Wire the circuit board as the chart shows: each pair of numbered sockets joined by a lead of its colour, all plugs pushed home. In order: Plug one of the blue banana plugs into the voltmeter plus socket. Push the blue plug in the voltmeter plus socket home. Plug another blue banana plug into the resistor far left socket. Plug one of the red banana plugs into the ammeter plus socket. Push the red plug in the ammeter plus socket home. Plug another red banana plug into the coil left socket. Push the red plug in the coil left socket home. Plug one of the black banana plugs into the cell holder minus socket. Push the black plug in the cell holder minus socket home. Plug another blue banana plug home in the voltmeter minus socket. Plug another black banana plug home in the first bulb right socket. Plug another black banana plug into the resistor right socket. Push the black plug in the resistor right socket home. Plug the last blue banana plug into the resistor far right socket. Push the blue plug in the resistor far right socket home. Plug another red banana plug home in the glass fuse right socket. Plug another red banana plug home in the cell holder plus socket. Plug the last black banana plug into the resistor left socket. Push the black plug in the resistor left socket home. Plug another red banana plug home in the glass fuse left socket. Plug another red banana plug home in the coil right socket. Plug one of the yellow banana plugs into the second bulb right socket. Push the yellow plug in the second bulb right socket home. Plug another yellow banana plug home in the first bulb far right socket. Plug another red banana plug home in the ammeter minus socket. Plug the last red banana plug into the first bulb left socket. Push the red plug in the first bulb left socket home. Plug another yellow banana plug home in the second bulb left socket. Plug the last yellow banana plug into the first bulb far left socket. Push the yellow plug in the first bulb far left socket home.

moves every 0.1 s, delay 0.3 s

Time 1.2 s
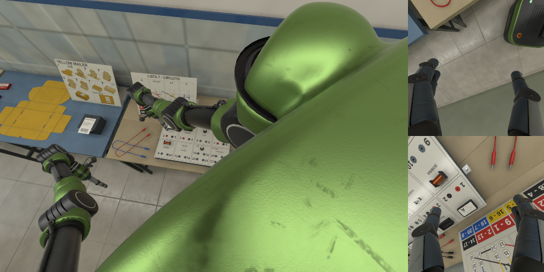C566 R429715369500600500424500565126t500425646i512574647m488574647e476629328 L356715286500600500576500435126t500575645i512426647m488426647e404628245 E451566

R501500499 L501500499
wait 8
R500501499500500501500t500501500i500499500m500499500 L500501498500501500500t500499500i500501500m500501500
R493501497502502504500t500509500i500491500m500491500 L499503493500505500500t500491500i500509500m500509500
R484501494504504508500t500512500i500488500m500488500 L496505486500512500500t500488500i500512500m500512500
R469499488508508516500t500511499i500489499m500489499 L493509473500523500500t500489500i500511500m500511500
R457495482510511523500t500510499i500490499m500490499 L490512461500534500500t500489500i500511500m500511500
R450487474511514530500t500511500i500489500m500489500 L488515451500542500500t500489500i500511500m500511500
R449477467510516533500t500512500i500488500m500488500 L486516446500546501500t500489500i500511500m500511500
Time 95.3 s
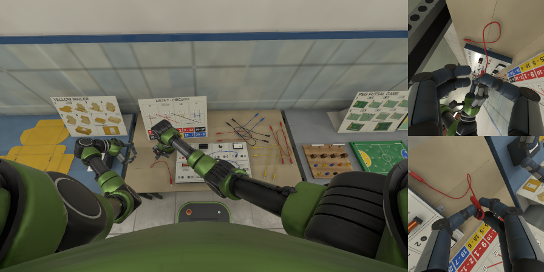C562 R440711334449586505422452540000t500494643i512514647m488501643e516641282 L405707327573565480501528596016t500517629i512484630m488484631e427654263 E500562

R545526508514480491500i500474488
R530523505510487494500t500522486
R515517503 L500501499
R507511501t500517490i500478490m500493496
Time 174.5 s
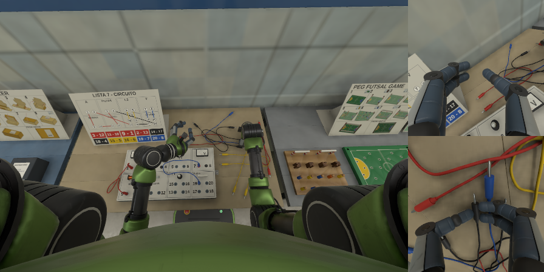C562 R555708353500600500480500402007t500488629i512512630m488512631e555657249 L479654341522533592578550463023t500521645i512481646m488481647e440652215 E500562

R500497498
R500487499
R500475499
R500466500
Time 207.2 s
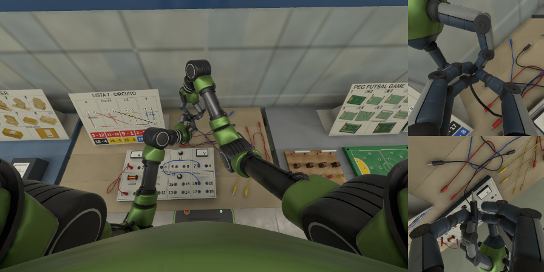C562 R487659358515590459584467457019t500480630i512517630m488516630e529635301 L484658355527539588569556454000t500507643i512487646m488500642e443657235 E500562

R500495503 L498500496
R500490506502499500500 L495499492501501501500
R499486509504496500500t500503500i500497500m500497500 L493499488503503504500
R498487508510489501500t500502499i500499500m500499500 L488501483507508511500
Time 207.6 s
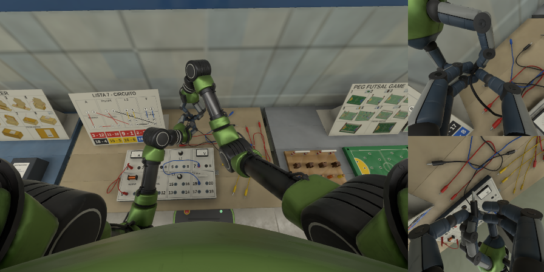C562 R487659358515590459584467457022t500480629i512518630m488518630e529635301 L484658355527539588569556454000t500508643i512487646m488498643e443657235 E500562

R496492505516481501500t500503500i500497500m500497500 L483505479511513518500
R495500500522473501500t500502499i500499500m500499500 L478509475514519526500
R494506496527467500500t500504498i500497499m500497499 L475511473516523531500
R493510494529463499500t500501500i500499500m500499500 L474513472516526535500t500491497i500515494m500502500
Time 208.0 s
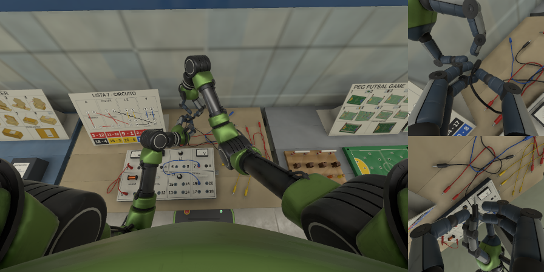C562 R487655361516592463586469459019t500482629i512517630m488517630e528633303 L482658352528538588565560453000t500508643i512487646m488498643e442656231 E500562

R494513494529461497500t500503499i500498499m500498499 L473513471515528536500t500489495i500517492m500504498
R494514494528460495500t500499502i500500501m500500501 L473514471513530537500t500486493i500519491m500506497
R494514494527460493500 L473513471511532536500t500483491i500522490m500508496
R494515494526459491500t500498501 L473513471509533536500t500479488m500510495
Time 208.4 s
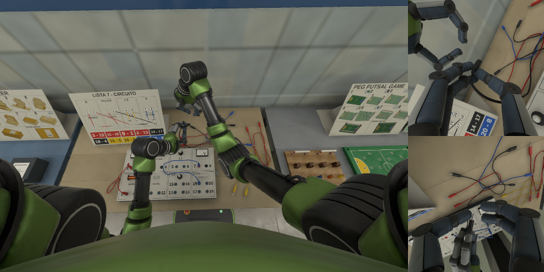C562 R485656362522597496596477482013t500485628i512515630m488515630e528639295 L475661344538533586530584454000t500508643i512487646m488499643e443654222 E500562

R494515494525459490500 L473513471507534535500t500477486i500524489m500511494
R494516494524458488500 L473512472504535535500i500525488
R494516495524459487500 L473512473502536534500
R494517495523458486500 L473511474499537533500
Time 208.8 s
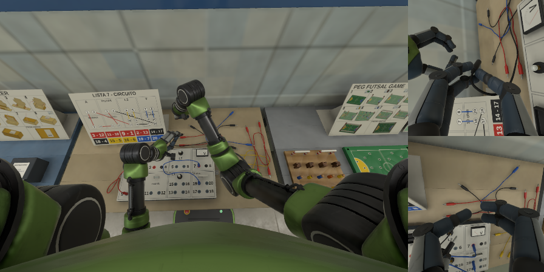C562 R483660361521591536594471518014t500484630i512515631m488515631e531647282 L466665335552540576479591465000t500506643i512487647m488501642e447653217 E500562

R494517496522459485500 L474512474497538531500
R494517496521459483500 L475511475495539530500
R494517496521459482500 L476511475493539528500
R495517496520458481500 L477511477491539527500
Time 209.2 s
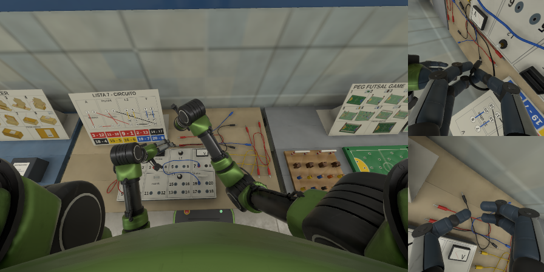C562 R481665361508575566573450547015t500483629i512515631m488515631e537652271 L457669326559559555437576486000t500505642i512486647m488501642e450653218 E500562

R495517497519458481500 L479513478489538524500
R495517497518459480500 L483516482490533519500
R495517497518459479500 L487519486491525514500
R494517497518459479500 L492518492494515509500t500480488i500524489m500509495
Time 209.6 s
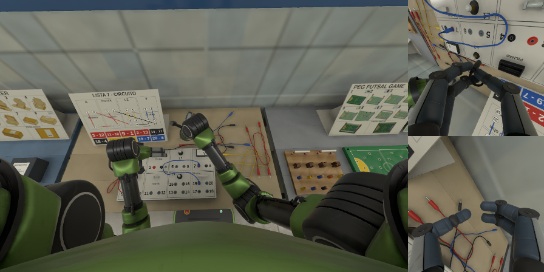C562 R478670360486557581535427558015t500483629i512515631m488515631e543655262 L449673317554581524416552515000t500505642i512486647m488501642e449654223 E500562

R495516498517459478500 L496514495497508505500t500486493i500519492m500505498
R495516499516459477500 L499509498t500491496i500515494m500501500
R495516499516459477500 Lt500493497i500513495m500499501
R494516498515459476500 Lt500492496
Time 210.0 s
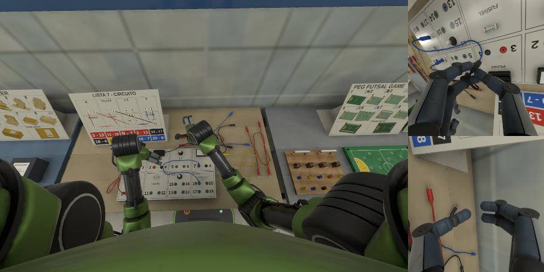C562 R476675359460547579491412547015t500483629i512515631m488515631e547656257 L444679311542591500416539537000t500505642i512486647m488501642e448655226 E500562

R494516499515459476500
R494514499514460475500
R493514499514460475500
R493513499513460474500
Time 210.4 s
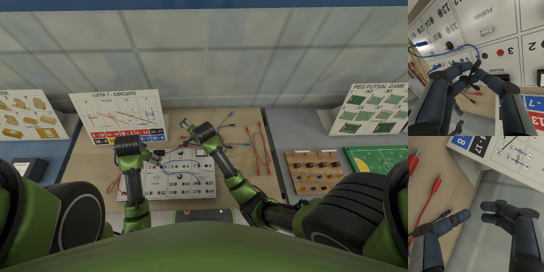C562 R474680359438546564453414518015t500483629i512515631m488515631e548656257 L444681311540591498416538539000t500506643i512486647m488499643e448655226 E500562

R493514500513460474500
R493513500512460474500
R493513500512460473500
R493512499511460473500
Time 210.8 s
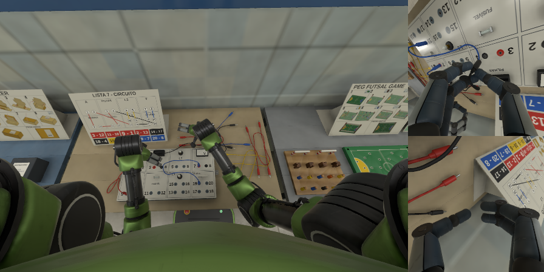C562 R471684358429557541432431478015t500483629i512515631m488515631e546656260 L444681311540591498416538539000t500506643i512486647m488499643e448655226 E500562

R493512499511461472500
R492511499510461472500
R492511499509461472500
R492511499509461471500
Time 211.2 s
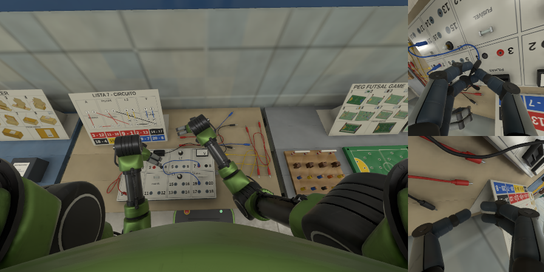C562 R469689358435574518434457439015t500483629i512515631m488515631e542654266 L444681311540591498416538539000t500506643i512486647m488499643e448655226 E500562

R492511499508461471500
R492511499508461471500
R491511498507462472500
R493510498506467475500
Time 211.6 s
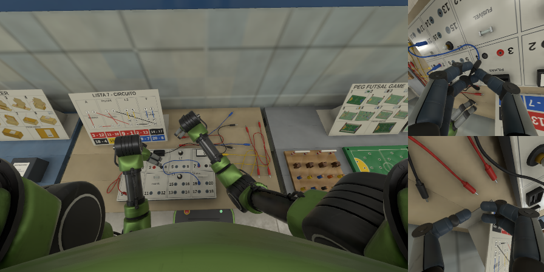C562 R467693357457590503459483411015t500483629i512515631m488515631e536652272 L444681311540591498416538539000t500506643i512486647m488499643e448655226 E500562

R494508498504473479500
R496505499503482486500
R498503499502490492500
hold
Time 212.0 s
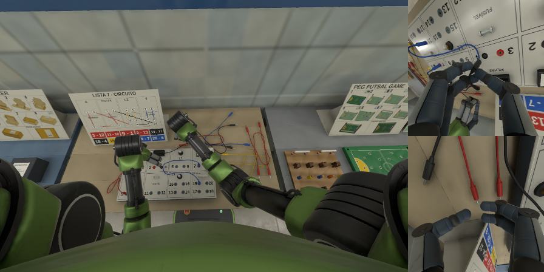C562 R465697357487599498497498400015t500483629i512515631m488515631e529649276 L444681311540591498416538539000t500506643i512486647m488499643e448655226 E500562

hold
hold
R503505499500501500500 L501504499500500501500
R506510499 L501507499501500502500
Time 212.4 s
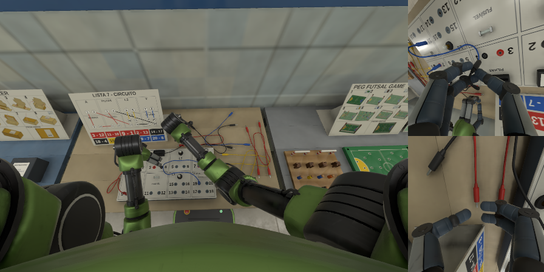C562 R464698357500600500513500401015t500483629i512515631m488515631e526647277 L444681311540591498416538539000t500506643i512486647m488499643e448655226 E500562

R510517499500503500500 L502512500501500503500
R512522498500503500500 L502514500502500503500
R510524498 L502515500502500503500
R507524498500502500500t500504500i500496500m500496500 L501515499
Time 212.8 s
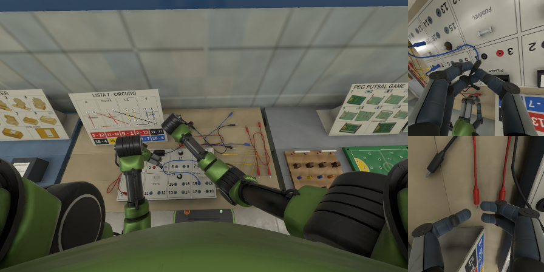C562 R465699356500600500512500401015t500483629i512515631m488515631e526647277 L444682311540592498416537539000t500506643i512486647m488499643e448655225 E500562

R504520499t500505500i500495500m500495500 L500515499
R502516499t500505500i500495500m500495500 L500514500
R501510500t500500501i500495500m500495500 L499514500
Rt500501500i500498499m500498499 L499515499t500488494i500516494m500504498
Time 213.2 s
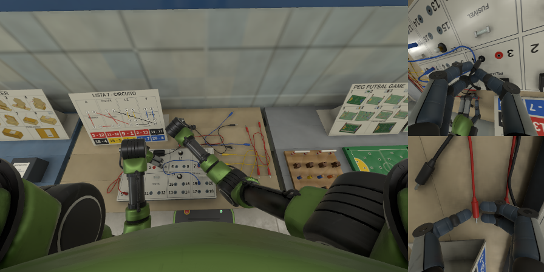C562 R468707356500600500509500400011t500485629i512514631m488514631e528648276 L444687311537593500415534539000t500506643i512486647m488499643e447654222 E500562

R501508499499500500500t500504498i500496498m500496498 L499515499t500486493i500518493m500506497
R501505499t500506497i500495497m500495497 L500513499t500484492i500521491m500508496
R501497498 L501511499t500483490i500524489m500510494
R501486499 L502511500t500482489i500527487m500512493
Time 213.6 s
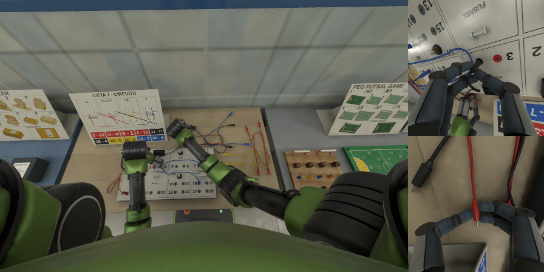C562 R468708357500600501509501400007t500487628i512512631m488512631e528648276 L444690311536593500414533540000t500505642i512485647m488499643e447654222 E500562

R500474499 L501511500t500482489i500529486m500513493
R500465500 L501511500t500487493i500523490m500510495
R500469500 L501509500t500496499i500508498m500503499
R500478500 L501507499t500502501i500499500m500499500
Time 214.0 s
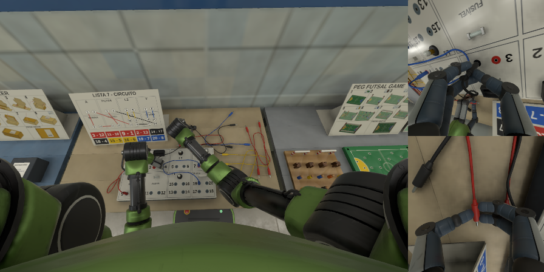C562 R468706356500600500509500400006t500488628i512511630m488511630e528649276 L444692311536593500414533540000t500501640i512484648m488500642e448654221 E500562

R500488500 L502502499t500502500i500498500m500498500
L503498499t500503500i500497500m500497500
Lt500503500i500497500m500496501
L502497499t500508502i500498499m500489502
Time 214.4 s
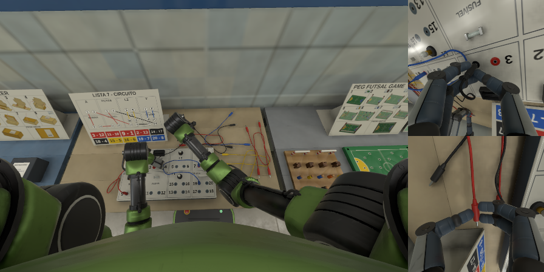C562 R468696356500600500509500400006t500488628i512511630m488511630e528648276 L444693311537593500415534539000t500504641i512482648m488498643e448654221 E500562

L501497499t500509503i500501499m500488503
L500496499t500509504i500502499m500490503
L500490499m500494502
L501483499t500504501
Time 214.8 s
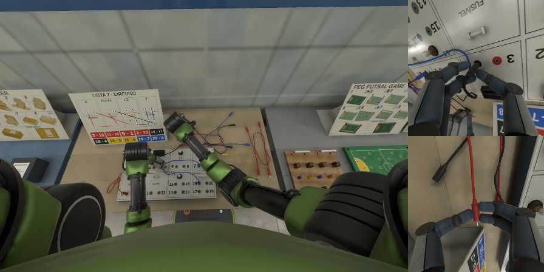C562 R468696356500600500509500400006t500488628i512511630m488511630e528648276 L444692311536593500414533540008t500510642i512480647m488492644e447654220 E500562

L501477499i500501500m500498501
L501477500t500501500i500501500
L500483500
Lm500499500
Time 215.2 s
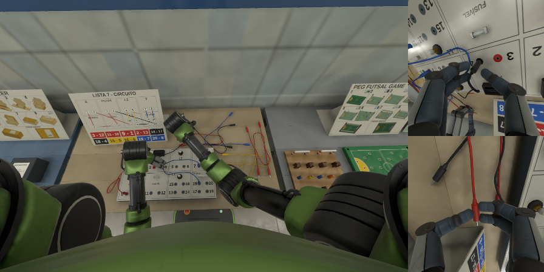C562 R468696356500600500509500400006t500488628i512511630m488511630e528648276 L444689311536593500414533540018t500518645i512481647m488484646e447654221 E500562

hold
hold
hold
L502502499502500502500i500501500
